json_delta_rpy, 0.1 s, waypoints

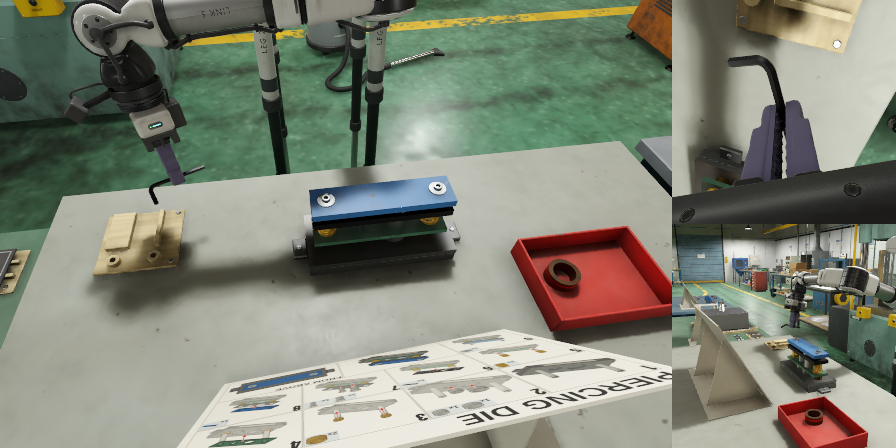R 673 -296 126, 21 8 -97, -88 -41 -23, 5. Base. Camera 1155 -94 568, -62 8 -78, 13 99 -1

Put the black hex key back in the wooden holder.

{"arm": {"position": {"x": -4.0, "y": -80.4, "z": -45.0}, "rotation": {"roll": 7.2, "pitch": -12.7, "yaw": -20.8}, "grip": 0.00}, "base": {"forward": 0.2, "left": 0.0, "turn_left": 0.0}}
